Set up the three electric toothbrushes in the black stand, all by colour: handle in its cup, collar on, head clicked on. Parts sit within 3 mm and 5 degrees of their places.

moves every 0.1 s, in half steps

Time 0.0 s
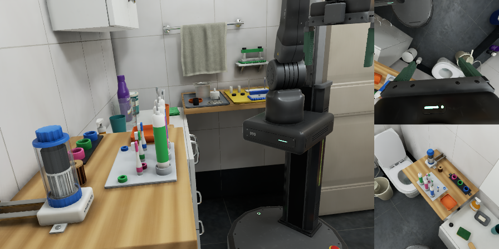C518 R580524402500600500568500427110e593440490

R500498503500500500460
R496500501499502498460
R487502499496508495460
R478506496491516491500
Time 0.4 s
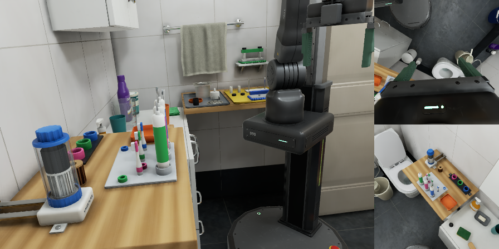C518 R578525401502600498565497424104e592440490

R468506496488524487500
R464508494486528483460
R461508491484530482480
R463508493483532483500
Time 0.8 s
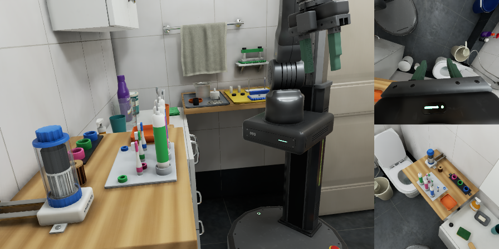C518 R570527399513598486546481413052e589440492

R464506491483532483500
R465504493483530483500
R467504492484530485500
R468504493486532483500
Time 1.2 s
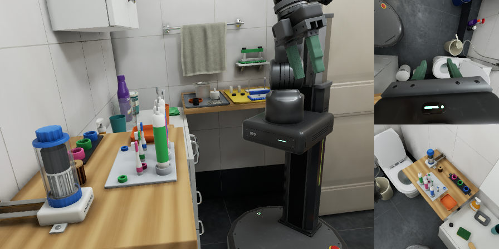C518 R563528397520593470522466408052e587439494

R470506492486532483500
R470504492484532485500
R470504492484532485500
R470504492486532483500
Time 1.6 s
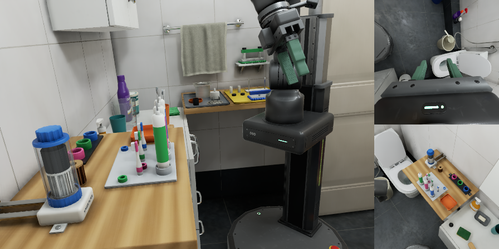C518 R556529395522586455495455411052e585439495

R470504492486532483500
R471502494484532485500
R471502494484532485500
R471502494486532483500
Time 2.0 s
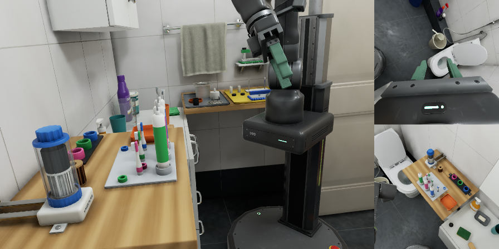C518 R550530393520578440468448421052e584439496

R471504494486532483500
R471502494486532483500
R472502495487532485500
R472502495487532485500
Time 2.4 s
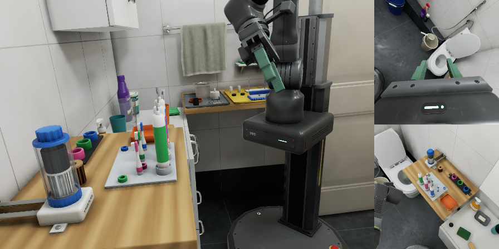C518 R543531392513569429444446437052e583439497

R472502495486532483500
R470502497487532482500
R470502497488534484500
R472502495487534485500
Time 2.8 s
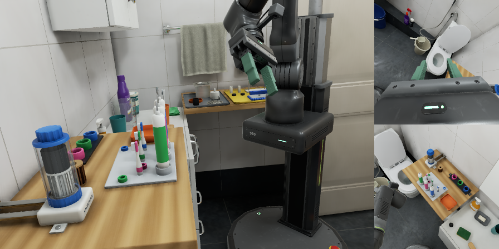C518 R537532391502561421424449459052e582439497

R472502495487534485500
R468502496489534485500
R469504498489534485500
R466504497489534488500
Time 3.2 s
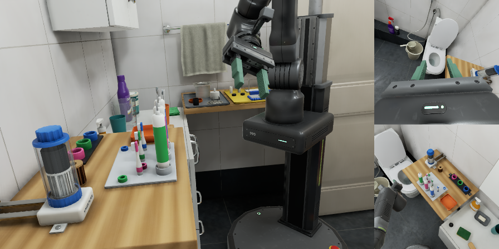C518 R530533390488554417412456484052e581439496

R463504497489536491500
R459504498489536495500
R454506498492536503500
R450508499495536511500
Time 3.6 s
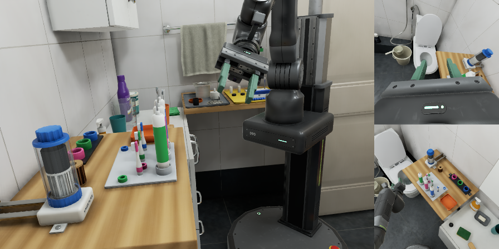C518 R521534389466549419411457511052e580440493

R447508499497534517500
R447506499497534517500
R451506501495536511500
R460506502492538503500
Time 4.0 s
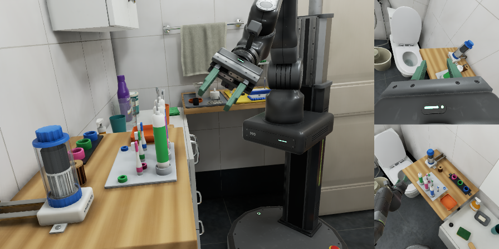C518 R510536388442542430421450535052e578442486

R467506502490538497500
R471504504488536494500
R474502504484534492500
R476502505483534490500
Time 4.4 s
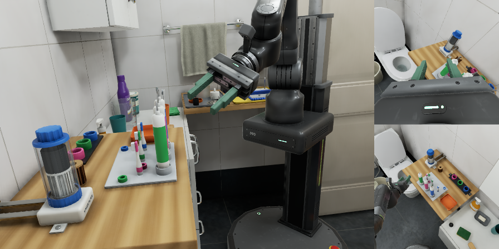C518 R503537389427540444431458560052e576444480

R478504504485534489500
R478504504485534489500
R479504505485534489500
R479502505485534489500
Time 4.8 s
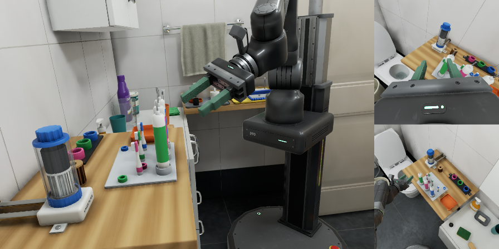C518 R499538389418541460446472579052e574446475

R480504507485534489500
R482504506485534489500
R484504505485534489500
R484504505485534489500
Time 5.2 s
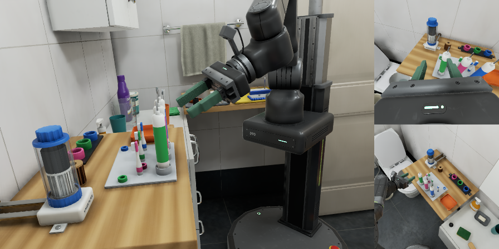C518 R495539390414544476467485593052e572449470

R483504507485532489500
R485504506486530488500
R487502507487526489500
R491502504490522493500
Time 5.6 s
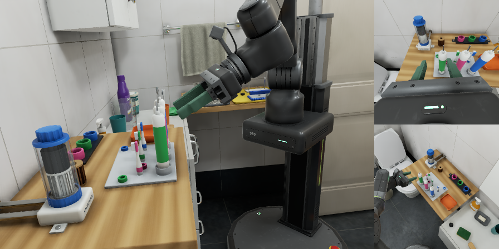C518 R492540391414549489485496599052e569451466

R494500505492518496500
R498500504495510496500
R500500503
hold
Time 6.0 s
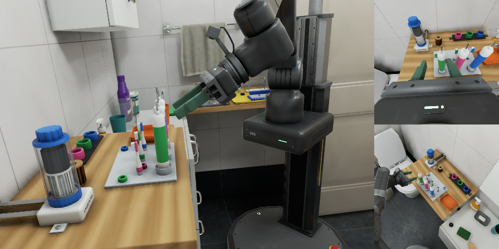C518 R491541391415552494493500600052e568452464

R501498502500500500500
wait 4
R501498504
R499496506
hold
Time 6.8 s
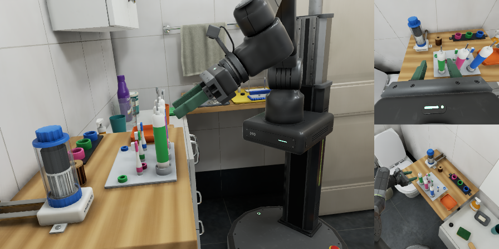C518 R490540391415552494493500600052e568452464

hold
R500500503
R490508507
R477518512
R465526516
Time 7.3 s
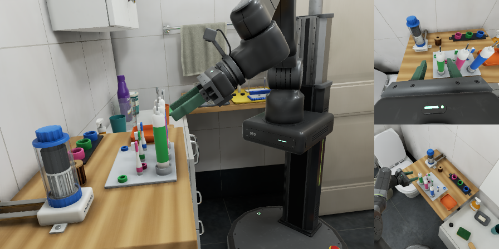C518 R488542392415552494493500600052e566453464

R458528518500502500500
R456528514
R459524508
R472516503
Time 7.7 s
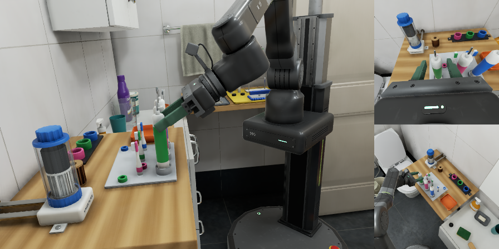C518 R479549394415552495494500600052e561456461

R485508503500500500460
R494500502500498500460
R498498501500498500460
hold
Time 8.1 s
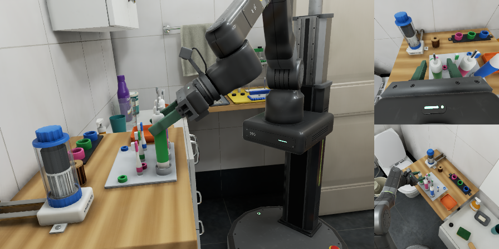C518 R476550394415552495494500600049e559457461

R501498502500502500460
R502498503500502500472
hold
hold
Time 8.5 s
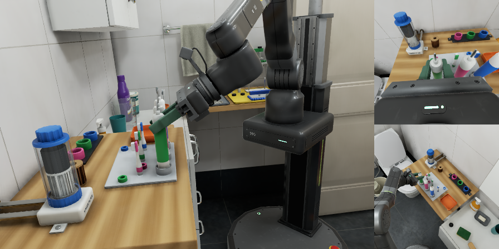C518 R477550394415552495494500600027e559457461

R501494502
R501472502
R498444504
R482428516
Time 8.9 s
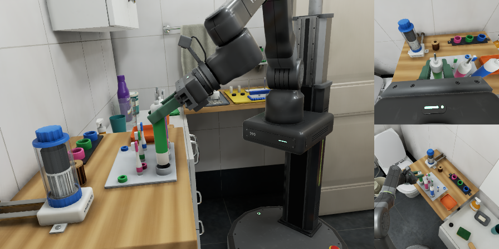C518 R476544394415552495494499600027e561455463

R464422529
R445426540
R432434549498500501500
R421450557
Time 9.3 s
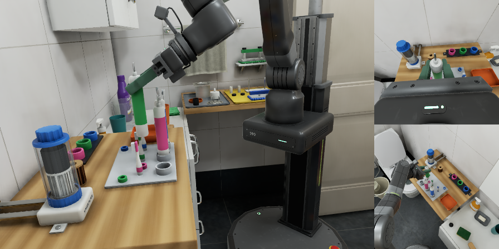C518 R463528403415552495494500600027e560450473

R417466563
R416484565
R415498566
R416514568
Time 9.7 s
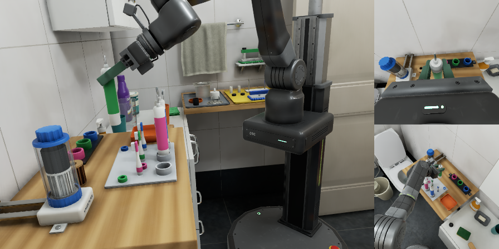C518 R444526417415552495494500600027e553450480

R418524567
R422530566501502502500
R424534565
R425538564
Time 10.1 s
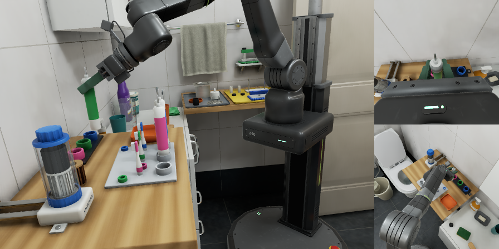C518 R427533431414551496495500600027e543454483

R427538563
R440536551
R457530533
R477520516
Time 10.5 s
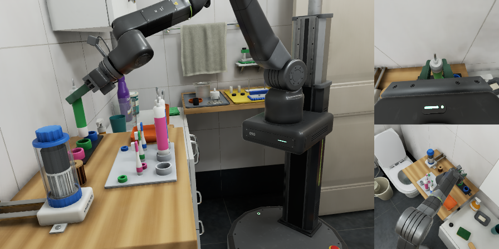C518 R414541441414551496495500600027e533459485

R490512507
R500504503
hold
hold
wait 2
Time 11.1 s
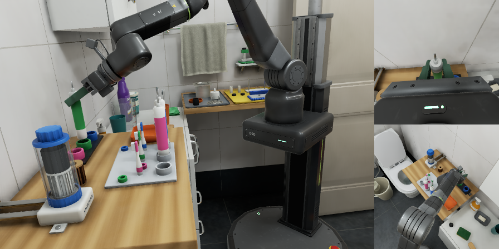C518 R413542441414551496495500600027e531460485

R505498496
hold
R504496499
hold
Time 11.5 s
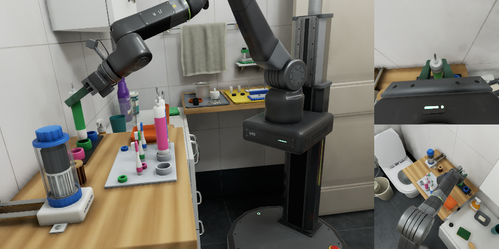C518 R414542441414551496495500600027e531460485

hold
R501502502499500498500
R500510500
R500524500
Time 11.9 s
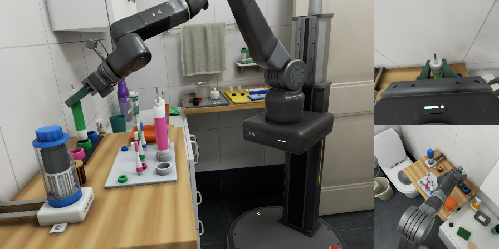C518 R414543441415552496495500600027e531461485

R502536499
R504532499
R504522499
R503508500
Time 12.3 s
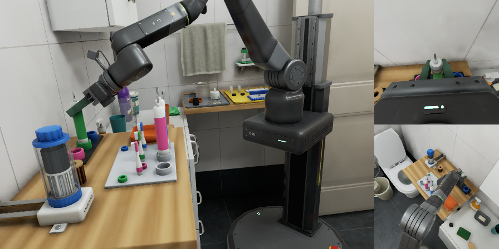C518 R413549441415552496495500600027e529463483

R503502500
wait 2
R503500500500500500525
hold
R503498500
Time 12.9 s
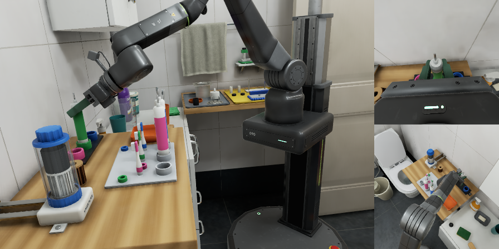C518 R414550441414552496495500600027e528463483

hold
hold
R504496502
R514490502
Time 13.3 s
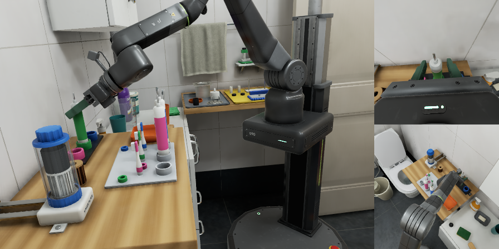C518 R414550441415552496495500600052e529463483

R531480502
R556466499500502500500
R578456498
R591452493500502500500
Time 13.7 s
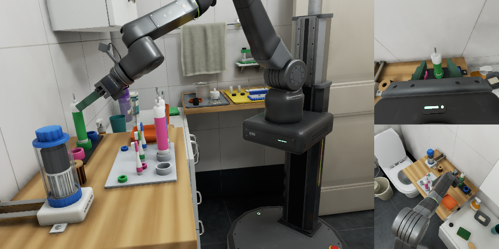C518 R424544441415552496496500600052e538456485

R596456490500504500500
R598462486
R600470482500504500500
R602482478500504500500
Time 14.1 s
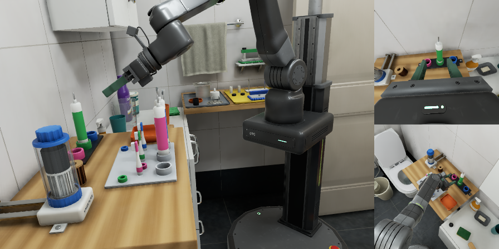C518 R442536438414552498498500600052e553448487

R602492473500504500500
R602504473500504500500
R602514473500504500500
R598524476
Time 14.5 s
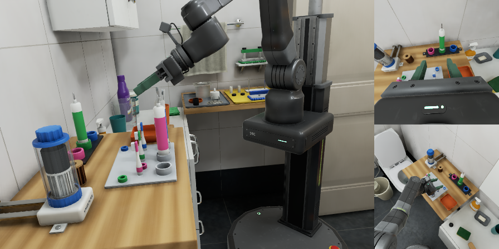C518 R467536432414551501501500600052e564444486

R592532480502502499500
R575530491
R555524497499502498500
R533516501
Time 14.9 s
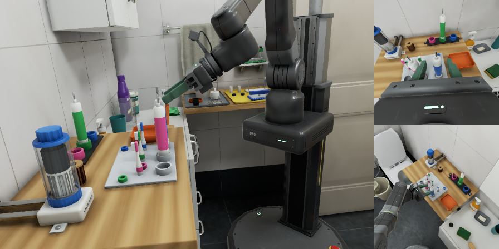C518 R482542429414552502502500600052e569444484

R517508503
R508502501
hold
hold
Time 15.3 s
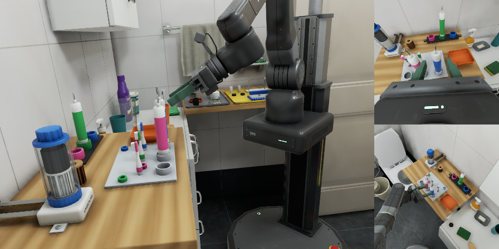C518 R486543429415552502502500600052e570444483

hold
hold
R500500503
R498500504
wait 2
R501500502
hold
